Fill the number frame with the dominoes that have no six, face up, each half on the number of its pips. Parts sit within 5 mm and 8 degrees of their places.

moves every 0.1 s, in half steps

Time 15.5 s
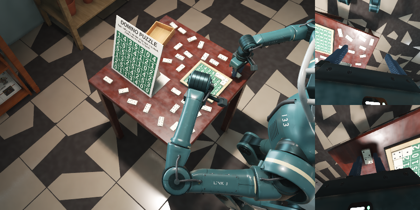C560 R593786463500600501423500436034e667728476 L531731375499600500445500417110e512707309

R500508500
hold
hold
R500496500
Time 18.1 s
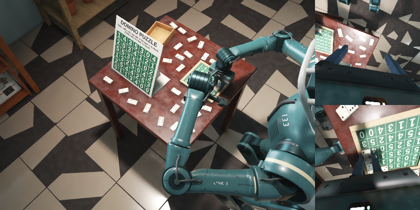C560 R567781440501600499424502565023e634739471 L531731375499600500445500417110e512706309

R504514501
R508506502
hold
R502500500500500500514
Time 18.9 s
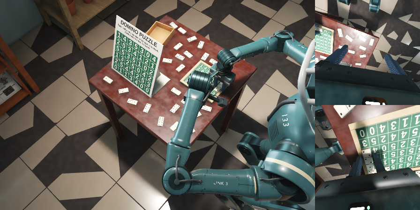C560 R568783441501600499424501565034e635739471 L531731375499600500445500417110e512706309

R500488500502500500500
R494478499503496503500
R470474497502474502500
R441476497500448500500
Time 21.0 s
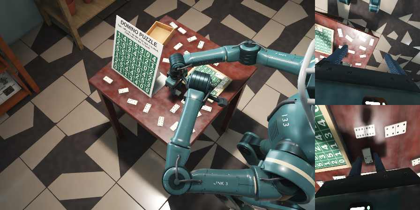C560 R516785438500600500437500422034e591727445 L531731375499600500445500417110e512706309

R500516500500500500482
R500508500
hold
R500500500
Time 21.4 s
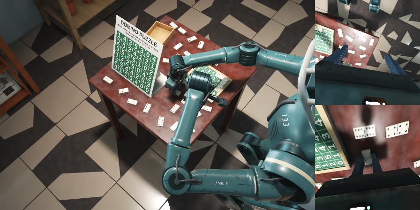C560 R516786438500600500437500422023e591728445 L531731375499600500445500417110e512706309

R500496500
R500474500
R504450501500504500490
R527450506500526500500
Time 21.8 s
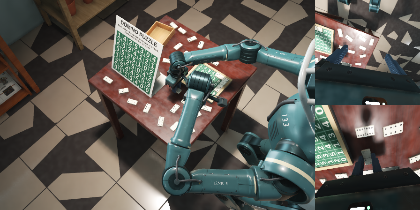C560 R517780438500600501435500424023e591726446 L531731375499600500445500417110e512706309

R557466513498554500500e545510555
R587480522498580500500
R607486524498598500500
R616492524500608498500
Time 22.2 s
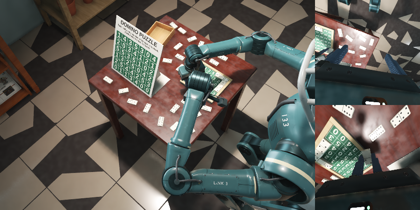C560 R536775443499600501403499474023e606729460 L531731375499600500445500417110e512707309

R617498525498610498500
R617506526498608498500
R615512526498606500500
R594516519500588500500
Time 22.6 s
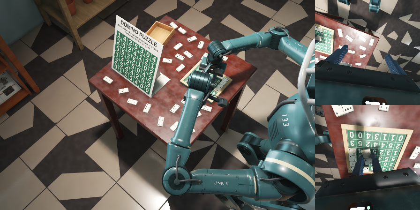C560 R560776448499600501412499548023e627733471 L531731375499600500445500417110e512706309

R569520513500564498500
R537516508498536498500
hold
hold
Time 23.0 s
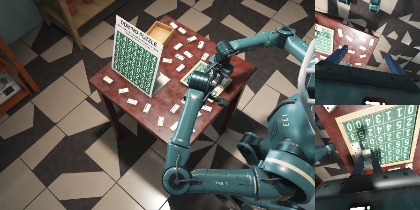C560 R566779449500600500425500566023e636735473 L531731375499600500445500417110e512706309

hold
R500504498498500500500
R500510498496498499500
R500514500496498499500
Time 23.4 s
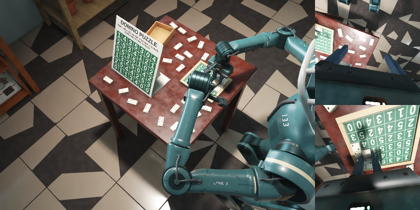C560 R566780449500600499424501565023e636736473 L531731375499600500445500417110e512706309

R500514500
R504510501
R508504500
hold
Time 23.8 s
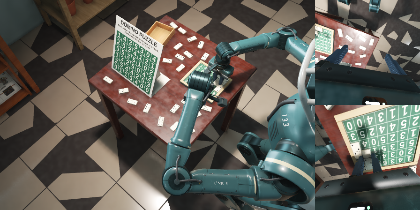C560 R567782449500600498424501565023e637736473 L531731375499600500445500417110e512706309

R502500500500500500514
R502500500498500500511
hold
R500500500
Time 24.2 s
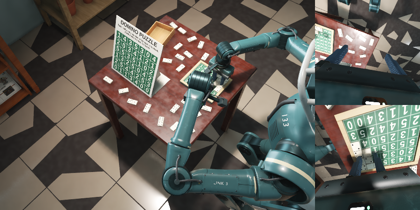C560 R568782449500600498424502565034e638736473 L531731375499600500445500417110e512706309

R500498500
R500488500502500500500
R495478503503500503500
R474474515503502503500
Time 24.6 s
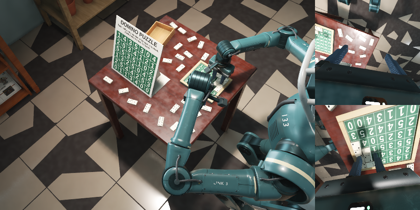C560 R567779449499600499424500566034e638735473 L531731375499600500445500417110e512706309

R449478527
R422484544500504500500
R406492553500506498500
R397500559502506498500
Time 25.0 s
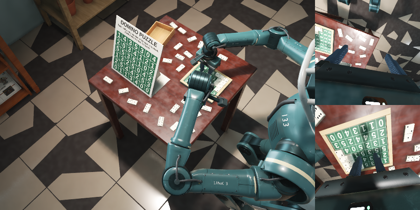C560 R550776459500600499427501568034e626733471 L531731375499600500445500417110e512706309

R397506557502504500500
R406512555502504500500
R413516548502504500500
R425520542504504501500
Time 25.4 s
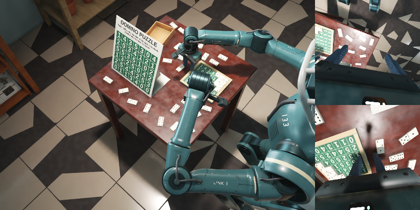C560 R531778470501600499429501570034e607728461 L531731375499600500445500417110e512706309

R436524537
R455522527
R476514515
R492504506
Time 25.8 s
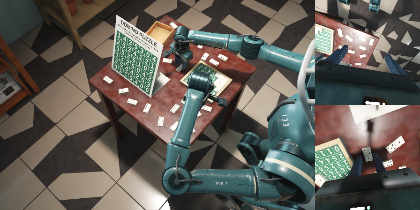C560 R523782474500600500429500571034e594724450 L531731375499600500445500417110e512706309

hold
hold
R500512500500502500500
R500522500
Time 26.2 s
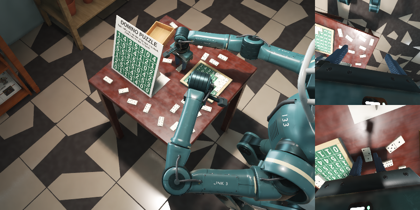C560 R523783474500600500430500572034e594724450 L531731375499600500445500417110e512706309

R500522500
R498514500500500500482
R498508500
hold
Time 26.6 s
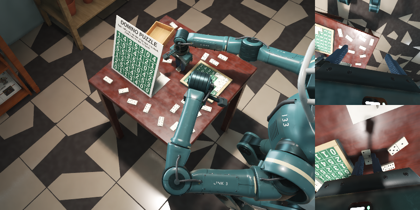C560 R523786474500600500430500572023e593725449 L531731375499600500445500417110e512706309

hold
R500500500
R500490500
R504476501500498500490
R523462499
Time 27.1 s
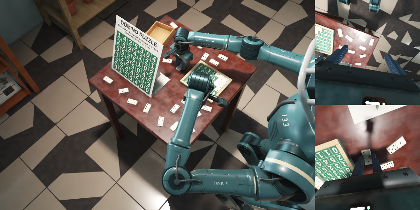C560 R523784474500600500430500571023e594725450 L531731375499600500445500417110e512706309

R546456498500496502500
R573466496500494502500e589522578
R594484494498492500500e601530570
R595502495498492498500
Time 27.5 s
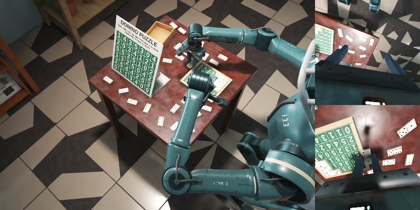C560 R539777473499600501426498568023e612729465 L531731375499600500445500417110e512707309

R579510495498494498500
R548508495
R521506499
R504502499
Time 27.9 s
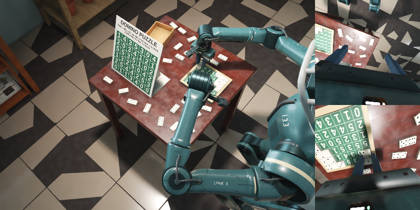C560 R548779473500600501425499566023e623731470 L531731375499600500445500417110e512707309

hold
hold
R500502500
R500506500
R500514500
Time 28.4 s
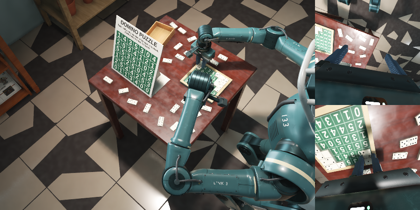C560 R548779473500600500425500566023e623732470 L531731375499600500445500417110e512707309

R500522500
R500520502
R499510506
R498502508
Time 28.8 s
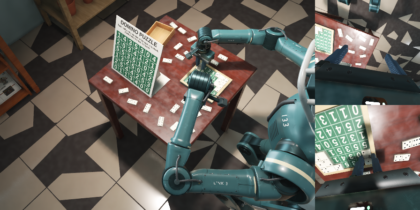C560 R548783473500600500425500566023e623733469 L531731375499600500445500417110e512707309

R499500506500498500514
R500500502500500500511
hold
hold
hold
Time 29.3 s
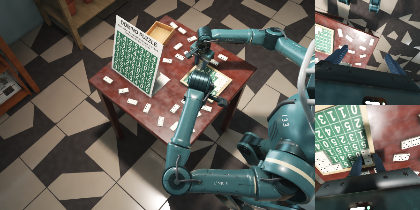C560 R548783474500600500425500566034e622733469 L531731375499600500445500417110e512707309

R500492500
R500482500
R500474490500516500500
R503476470500542500500
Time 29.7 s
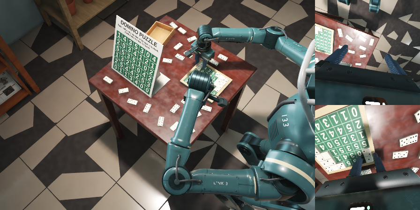C560 R548779472500600500431500572034e622732470 L531731375499600500445500417110e512707309

R501480449500570500500
R503488433500592500500
R502496435500590500500
R501504449500574500500
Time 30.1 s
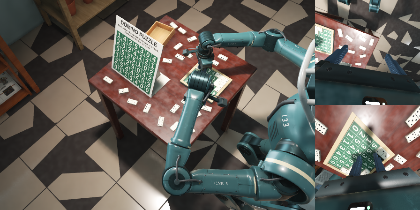C560 R548777460500600501483499599034e622734469 L531731375499600500445500417110e512707309

R501508467498546500500
R501504486498520500500
hold
R500500500500500500500
hold
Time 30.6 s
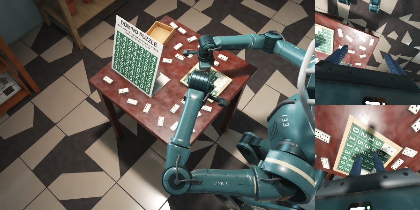C560 R549777457500600500498500600034e621736468 L531731375499600500445500417110e512707309

B499499503
B498495511
B496491523
B495486536
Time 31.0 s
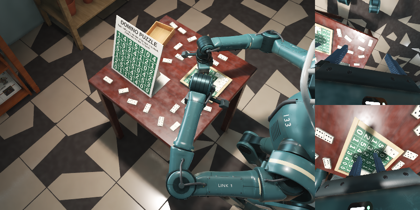C560 R546778454500600500493500600034e619736468 L532731372499600500449500414110e515707306

B493482547
B492478556
B491475564
B490472570
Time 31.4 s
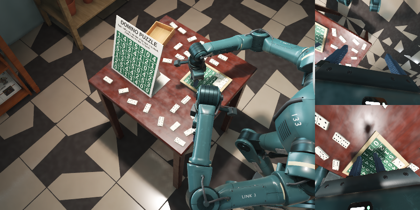C560 R537778445500600500476500597034e608736471 L537731361499600500464500407110e530707294

B490470576
B490469580
B489469581
B489469580
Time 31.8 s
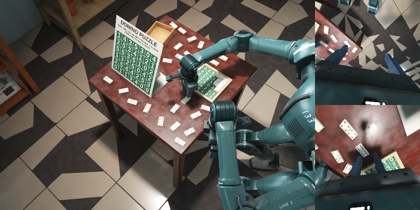C560 R528778429500600500454500589034e590736470 L547731347499600500487500401110e556707281

B489470577
B490471574
B491473568
B492476561
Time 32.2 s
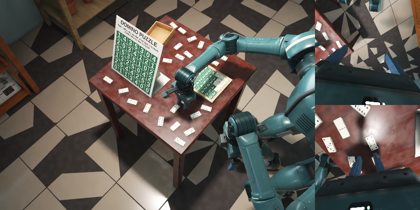C560 R523777415500600500439500579034e575736467 L558731339499600500505500400110e582707274

B493480551
B494484541
B495488531
B497493519
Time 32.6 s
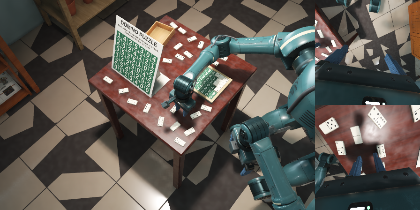C560 R521778405500600500428500570034e566736463 L566731334499600500519500402110e598707273

B499498508
hold
hold
hold
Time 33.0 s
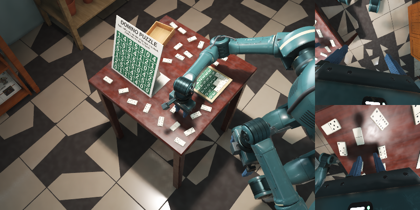C560 R521777404500600500428500569034e565736463 L566731333499600500520500402110e599707273

R497500495
R484494470500502500500
R472490444500504500500
R466500435500504500500
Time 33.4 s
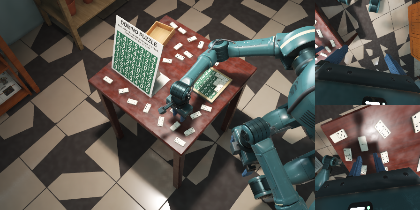C560 R517776396500600500429500571034e563735456 L566731333499600500520500402110e599707273

R470512442500504500500
R481512465
hold
hold
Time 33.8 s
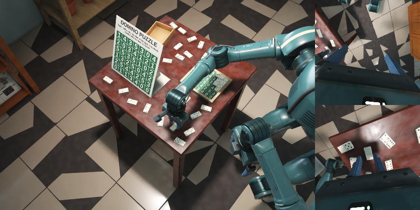C560 R514778390500600500430500572034e561734447 L566731333499600500520500402110e599707273

hold
R501526506500502502500
R502548511
R502546509
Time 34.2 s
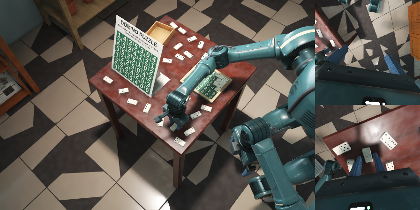C560 R514784391500600500431500572034e562736448 L566731333499600500520500402110e599707273

R500524502500500500482
hold
hold
hold
R500498500
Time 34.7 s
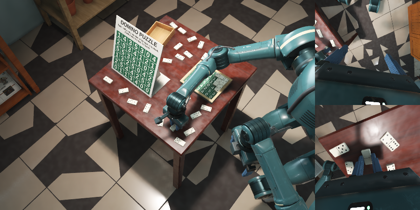C560 R514786391500600500431500572023e562737448 L566731333499600500520500402110e599707273

R500488500
R505476505500496500490
R523470524500474500500
R547470546500446500500
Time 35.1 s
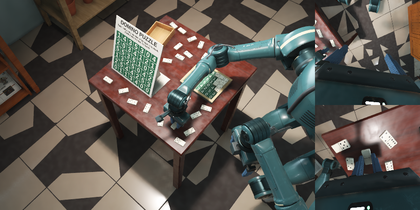C560 R516782393499600500426499567023e562736452 L566731333499600500520500402110e599707273

R570472569500418498500
R585474585500398498500
R593480595500390498500
R595486595500390498500
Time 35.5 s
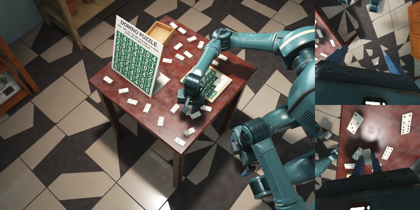C560 R532777410498600500400498505023e569733474 L566731333499600500520500402110e599707273

R595494595503388497500
R592500591502392498500
R577508575500410498500
R557512556500434498500
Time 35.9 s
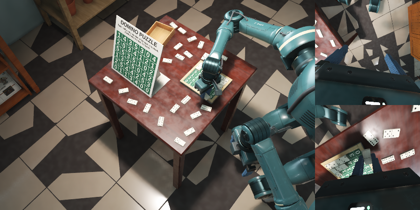C560 R551776428498600500423499436023e584728495 L566731333499600500520500402110e599707273

R530510529500464498500
R510504510
hold
hold
